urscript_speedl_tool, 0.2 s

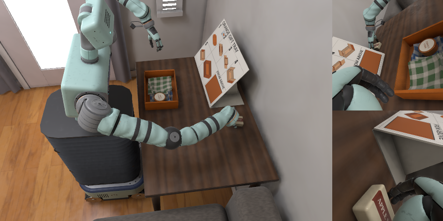R 341 1042 733, 47 88 -3, 7 0 100, 70, tips 13 -1 105, 18 81 106, 3 82 105. L -69 886 1119, 0 100 0, -73 0 68, 32, tips 12 -17 105, 18 -62 106, 3 -61 106. Base. Camera 1063, -1 79 61, 100 1 0

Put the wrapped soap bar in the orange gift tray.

speedl(in_tool([0.003, 0.000, 0.009, 0.00, 0.00, 0.00]), a=5) # right
rq_move(28) # right
set_thumb([0.000, 0.000, 0.000]) # right
set_index([0.000, 0.000, 0.000]) # right
set_middle([0.000, 0.000, 0.000]) # right
speedl(in_tool([0.000, 0.000, 0.000, 0.00, 0.00, 0.00]), a=5) # left
rq_move(154) # left
set_thumb([0.000, 0.000, 0.000]) # left
set_index([0.000, 0.000, 0.000]) # left
set_middle([0.000, 0.000, 0.000]) # left
set_base([0.000, 0.000, 0.00])
